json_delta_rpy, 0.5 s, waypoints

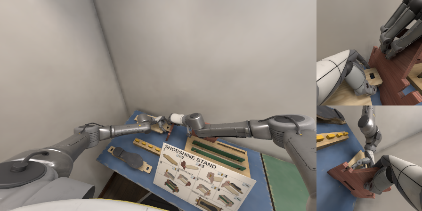R 617 1 143, 40 6 -91, 18 97 15, 9, tips 16 35 135, 23 60 136, 6 61 135, -11 61 131. L 632 45 55, -15 -65 -74, -97 23 0, 37, tips 12 -12 134, 17 -82 135, 7 -49 68, -11 -47 60. Base. Camera 135 15 803, 69 14 -71, 20 -98 0

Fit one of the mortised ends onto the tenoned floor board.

{"right": {"position": {"x": 3.7, "y": 20.0, "z": -3.2}, "rotation": {"roll": -7.6, "pitch": 1.8, "yaw": 0.0}, "grip": 0.00, "thumb": {"thumb_x": 1.0, "thumb_y": 31.0, "thumb_z": -13.0}, "index": {"index_x": -1.6, "index_y": -23.9, "index_z": -11.2}, "middle": {"middle_x": 0.5, "middle_y": -4.3, "middle_z": -2.5}, "ring": {"ring_x": 0.2, "ring_y": -4.0, "ring_z": -0.9}}, "left": {"position": {"x": 0.2, "y": 0.2, "z": -0.8}, "rotation": {"roll": -0.7, "pitch": 0.2, "yaw": 0.3}, "grip": 0.21, "thumb": {"thumb_x": -4.0, "thumb_y": -27.8, "thumb_z": -5.0}, "index": {"index_x": 1.9, "index_y": 26.1, "index_z": -6.1}, "middle": {"middle_x": 0.0, "middle_y": 0.2, "middle_z": 0.6}, "ring": {"ring_x": 0.0, "ring_y": -0.1, "ring_z": 0.0}}, "base": {"forward": 0.2, "left": -0.1, "turn_left": 0.0}}
